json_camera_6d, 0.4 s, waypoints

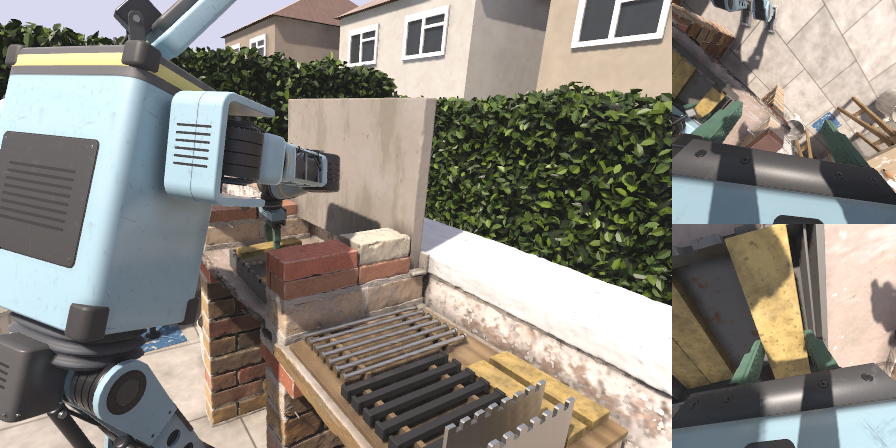R -209 60 1345, -3 94 35, -52 -31 80, 56. L -568 -241 1198, -5 96 26, -91 -15 38, 110. Base. Camera 506, 5 -96 -26
{"right": {"position": [-0.209, 0.060, 1.345], "rotation": [-0.855, 0.157, -0.495, -0.518, -0.310, 0.797], "gripper": 0.056}, "left": {"position": [-0.568, -0.241, 1.198], "rotation": [-0.408, 0.217, -0.887, -0.912, -0.147, 0.384], "gripper": 0.110}, "base": [0.000, 0.000, 0.000]}

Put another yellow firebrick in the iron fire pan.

{"right": {"position": [-0.211, 0.077, 1.349], "rotation": [-0.854, 0.134, -0.502, -0.517, -0.310, 0.798], "gripper": 0.046}, "left": {"position": [-0.568, -0.241, 1.198], "rotation": [-0.409, 0.218, -0.886, -0.912, -0.147, 0.384], "gripper": 0.110}, "base": [0.000, 0.000, 0.000]}
